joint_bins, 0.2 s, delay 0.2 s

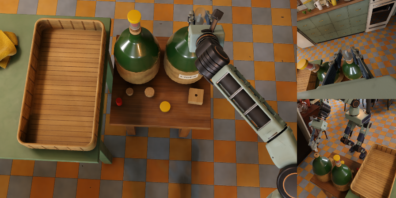R joints 24 56 84 79 84 -51 52, 770 232 450, 78 21 -59, 26 -96 0, 36. Torso joints 271. Camera 169 233 1432, 28 8 -96, 27 -96 0

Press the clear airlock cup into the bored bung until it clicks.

128 128 127 128 128 128 128 46 128
